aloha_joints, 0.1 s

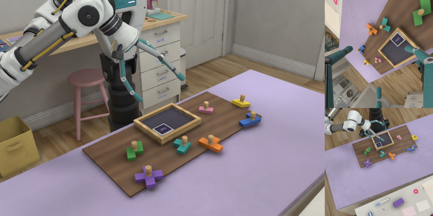R joints 56 60 -29 127 -84 86 46, 428 -104 204, 22 55 -81, -94 -11 -33, 159, tips 0 -86 200, 74 43 200, -74 43 200. Torso joints 274. Camera 1094 -602 590, -69 52 -51, 62 79 -4
[0.985, 1.045, -0.508, 2.223, -1.467, 1.500, 0.809, 0.91, 0.000, -0.086, 0.200, 0.074, 0.043, 0.200, -0.074, 0.043, 0.200, 0.274]

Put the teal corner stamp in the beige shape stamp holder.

[1.116, 0.874, -0.706, 2.078, -1.628, 1.685, 0.533, 0.80, 0.000, -0.075, 0.200, 0.064, 0.037, 0.200, -0.065, 0.038, 0.200, 0.274]
